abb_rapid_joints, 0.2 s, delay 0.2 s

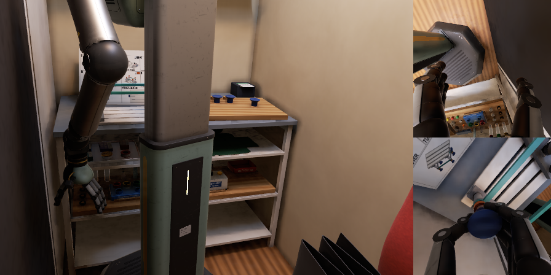R joints 87 -10 -127 37 -72 30 -63, 617 -34 994, -12 -6 -99, -91 -40 13, 27, tips 0 -21 145, 23 12 144, 0 24 147, -23 13 145. L joints -48 1 0 95 0 -47 -131, 75 252 670, 0 2 -100, 66 75 1, 126, tips 0 76 145, 23 -74 147, 0 -74 147, -23 -74 147. Torso joints 911. Base. Camera -929 575 1301, 71 -61 -35, -63 -78 6
T_ROB_R: MoveAbsJ [87.5,-10.4,-127.1,37.0,-71.6,30.0,-62.6], vmax, fine, tool0;
T_ROB_R: g_MoveTo 27.0;
T_ROB_R: Set_thumb [0.0,-20.8,145.1];
T_ROB_R: Set_index [23.0,12.0,144.3];
T_ROB_R: Set_middle [0.0,23.9,147.1];
T_ROB_R: Set_ring [-23.0,12.6,145.0];
T_ROB_L: MoveAbsJ [-48.0,1.5,0.2,95.1,0.2,-47.1,-130.8], vmax, fine, tool0;
T_ROB_L: g_MoveTo 126.1;
T_ROB_L: Set_thumb [0.0,75.7,144.9];
T_ROB_L: Set_index [23.0,-74.1,146.5];
T_ROB_L: Set_middle [0.0,-74.1,146.5];
T_ROB_L: Set_ring [-23.0,-74.1,146.5];
Set_torso [910.7];
Set_base [0.0,0.0,0.0];

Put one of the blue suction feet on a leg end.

T_ROB_R: MoveAbsJ [87.2,-10.2,-126.7,37.6,-71.2,28.9,-62.5], vmax, fine, tool0;
T_ROB_R: g_MoveTo 12.0;
T_ROB_R: Set_thumb [0.0,-9.4,141.0];
T_ROB_R: Set_index [23.0,11.1,144.0];
T_ROB_R: Set_middle [0.0,6.9,142.1];
T_ROB_R: Set_ring [-23.0,11.5,144.9];
T_ROB_L: MoveAbsJ [-48.0,1.5,0.2,95.0,0.2,-47.1,-130.8], vmax, fine, tool0;
Set_base [0.0,0.1,0.0];
